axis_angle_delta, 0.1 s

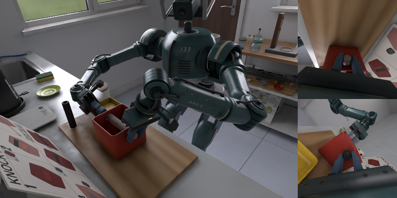R 549 37 95, -1 100 -2, 34 3 94, 26. L 548 210 93, 16 -35 -92, 99 0 17, 26. Base. Camera 806 594 512, -55 -65 -53, -73 68 -7

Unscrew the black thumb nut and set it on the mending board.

right position: 0.0 -0.6 0.0; rotation: 0.71 0.29 0.64 0.1; gripper: 1.7
left position: 0.0 0.3 -0.1; rotation: -0.49 -0.13 0.86 0.4; gripper: 1.4
base: 0.0 0.0 0.0
